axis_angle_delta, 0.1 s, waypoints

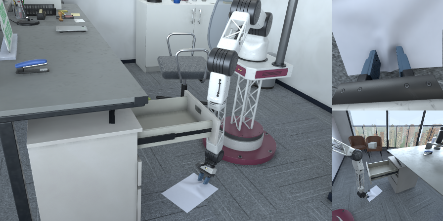R 484 339 20, 42 18 -89, 40 -92 0, 35. Camera 1307 1660 1273, -34 -83 -45, -93 36 5

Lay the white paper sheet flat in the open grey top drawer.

position: -0.4 -0.1 -0.2; rotation: 0.12 0.98 -0.14 0.5; gripper: 2.7
